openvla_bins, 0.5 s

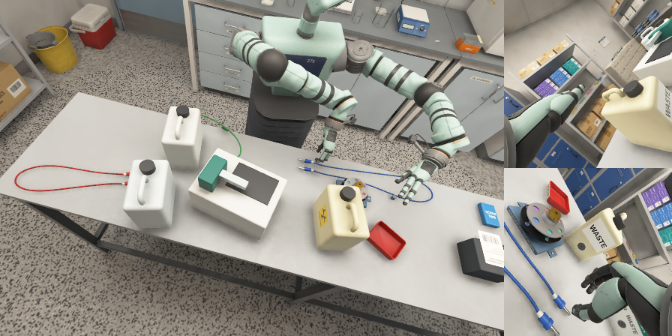R 252 -49 952, -31 47 82, -14 84 -53, 28, tips 13 19 105, 20 60 105, 5 60 105. L 440 70 752, -40 73 55, 52 -31 80, 25, tips 47 -87 62, 23 -121 81, 4 -129 86. Base. Camera 853, 11 -52 -85

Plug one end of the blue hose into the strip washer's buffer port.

123 147 159 128 128 128 88 128 128 128 128 128 128 128 128 128 128 128 128 128 128 128 80 128 128 128 128 128 128 128 128 128 128 128 128
